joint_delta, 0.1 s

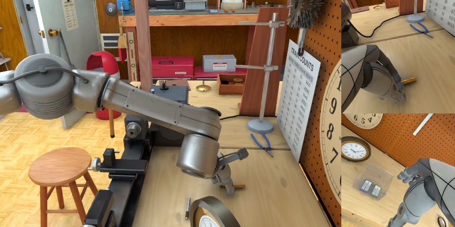R joints 117 37 -65 100 -95 99 -92, 483 68 1163, 0 0 -100, 100 0 0, 104, tips 9 -10 133, 25 112 135, 7 113 135, -11 113 131. L joints 80 56 -105 41 -107 59 -52, 790 590 807, 44 7 -90, 20 -98 2, 0, tips 18 -42 122, 19 -60 123, 7 -47 75, -11 -44 66. Torso joints 626. Camera 739 -9 1328, -16 88 -45, 99 16 -3

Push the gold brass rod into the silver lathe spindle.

R500501500501500500500500 L510509500511500508498500t500496498i501504498m500499498r500499498
